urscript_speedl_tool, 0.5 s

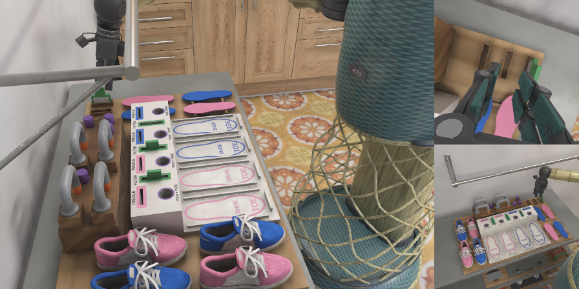R -346 592 1049, -24 97 -5, -16 1 99, 30. Base. Camera 721, 0 63 78, 100 0 0

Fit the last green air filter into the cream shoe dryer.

speedl(in_tool([0.037, 0.099, 0.023, 0.00, 0.00, 0.00]), a=5)
rq_move(186)
set_base([0.000, 0.000, 0.000])
